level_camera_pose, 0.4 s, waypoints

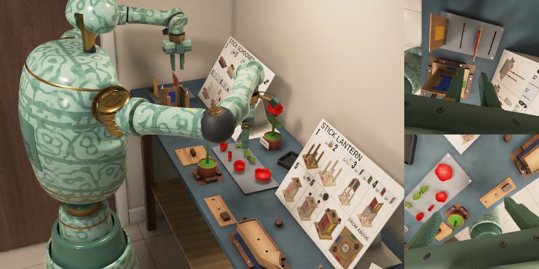R 140 909 1517, 0 100 0, -11 0 -99, 110. L -100 971 2177, 1 100 0, 94 -1 35, 26. Base. Camera 1143, 0 51 86, 100 0 0
R535727629500600500489500401110 L475743794501600500594499535026 B500500500

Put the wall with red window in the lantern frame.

L472744805500600500593500536026
